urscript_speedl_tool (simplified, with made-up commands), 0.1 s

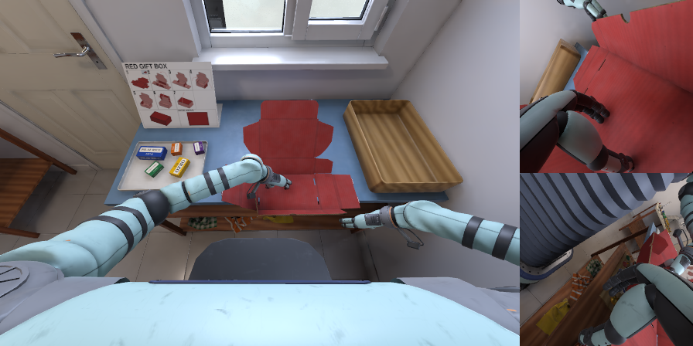R 335 628 154, 5 98 21, -100 6 -1, 60, tips 13 3 104, 17 75 106, 4 75 105. L 69 634 301, 1 98 18, -100 1 0, 60, tips 13 -3 104, 17 -75 105, 3 -75 105. Base. Head 0 56. Camera 1409, 0 87 50, 100 0 0

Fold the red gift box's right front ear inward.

right: speedl(in_tool([-0.161, 0.040, 0.018, 0.01, 0.18, -0.01]), a=5)
right: rq_move(65)
right: set_thumb([0.000, 0.000, 0.000])
right: set_index([0.000, 0.000, 0.000])
right: set_middle([0.000, 0.000, 0.000])
left: speedl(in_tool([0.000, 0.000, 0.000, 0.00, 0.00, 0.00]), a=5)
left: rq_move(64)
left: set_thumb([0.000, 0.000, 0.000])
left: set_index([0.000, 0.000, 0.000])
left: set_middle([0.000, 0.000, 0.000])
set_base([0.000, 0.000, 0.00])
set_head([0.00, 0.00])
